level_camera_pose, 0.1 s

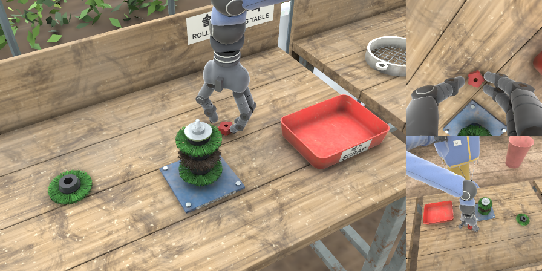R 30 701 842, -2 100 2, 91 3 -42, 39, tips 0 -32 176, 15 30 178, -15 30 178. Base. Camera 746, -3 67 74, 100 4 0
R507675460498600502591503458039t500500500i500500500m500500500 B500500500

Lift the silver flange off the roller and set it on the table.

R508665460489599511584515448040
